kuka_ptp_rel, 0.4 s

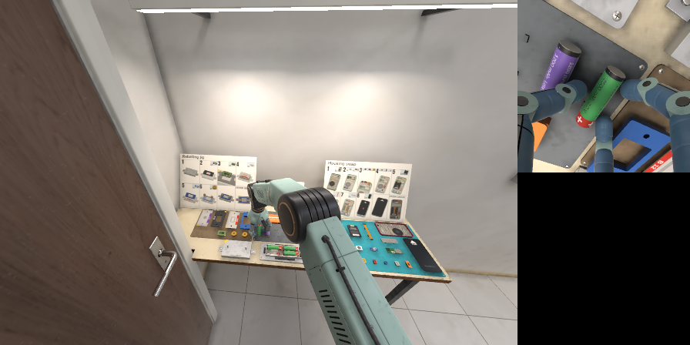R joints -21 57 65 -3 52 -64, 585 231 16, 0 1 -100, 6 100 1, 37, tips 0 -26 147, 23 13 147, -23 14 147. Torso joints 292. Base. Camera 59 213 737, 81 2 -58, 3 -100 0

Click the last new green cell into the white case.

GRIP(23.8)
SET_thumb({thumb_x 0.0, thumb_y 3.0, thumb_z -1.1})
SET_index({index_x -4.4, index_y -2.5, index_z -1.6})
SET_middle({middle_x 5.2, middle_y -3.0, middle_z -1.9})
